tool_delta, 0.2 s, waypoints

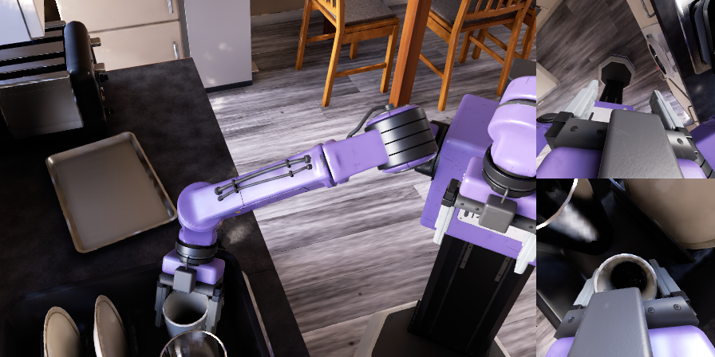R -142 825 490, -16 84 -52, -96 0 29, 80. L 279 554 446, 0 100 0, -89 0 46, 94. Camera 1792, 0 70 72, 100 0 0

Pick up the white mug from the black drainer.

R500500500500500500490 L500500500
